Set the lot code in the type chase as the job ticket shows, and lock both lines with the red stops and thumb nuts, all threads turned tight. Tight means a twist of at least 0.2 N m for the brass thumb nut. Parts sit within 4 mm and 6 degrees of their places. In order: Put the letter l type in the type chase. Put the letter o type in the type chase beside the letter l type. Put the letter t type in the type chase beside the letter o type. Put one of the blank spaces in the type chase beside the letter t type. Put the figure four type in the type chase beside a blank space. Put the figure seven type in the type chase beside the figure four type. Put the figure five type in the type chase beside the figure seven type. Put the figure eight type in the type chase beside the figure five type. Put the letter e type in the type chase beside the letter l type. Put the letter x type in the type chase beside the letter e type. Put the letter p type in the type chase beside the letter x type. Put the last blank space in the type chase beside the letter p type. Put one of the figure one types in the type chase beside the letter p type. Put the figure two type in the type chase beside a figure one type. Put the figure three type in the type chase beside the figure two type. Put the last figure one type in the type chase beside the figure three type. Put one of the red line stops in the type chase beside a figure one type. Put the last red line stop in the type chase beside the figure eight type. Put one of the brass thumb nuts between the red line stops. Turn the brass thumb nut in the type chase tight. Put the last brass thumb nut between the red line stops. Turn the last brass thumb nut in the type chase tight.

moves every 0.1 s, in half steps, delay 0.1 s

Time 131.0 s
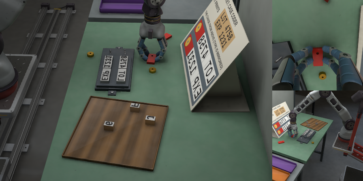C537 R514726610500600500599500483024t518480646i518520646m482521646r482480646e447600584

R496448500
R484436501
R453438503497496501500
R425456507497492501500
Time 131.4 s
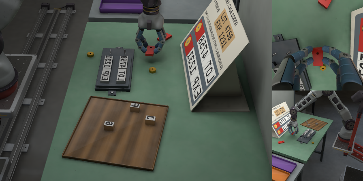C537 R510714610500600500599500484024t518480646i518520646m482521646r482480646e440593583

R404476508500490500500
R400492508502490501500
R395500508499490502500
R400504508499490502500
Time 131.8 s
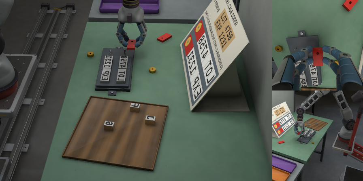C537 R490711611500600500600500491024t518480646i518520646m482521646r482480646e426584582

R410510506500490500500
R428518504500492500500
R458524503
R483526503
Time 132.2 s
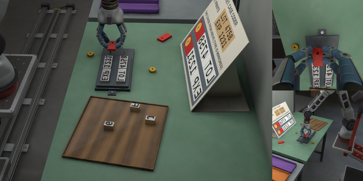C537 R475714612501600500600499496024t518480646i518520646m482521646r482480646e419581582

R496518500
hold
hold
hold
R501502498502502501500
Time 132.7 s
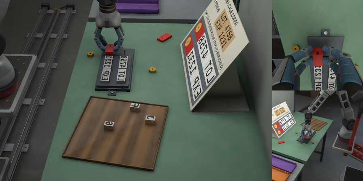C537 R474717612500600500600500496024t518480646i518520646m482521646r482480646e420582583

R499506497504502502500
R499510497504502502500
R500512500
R500512500501500494500
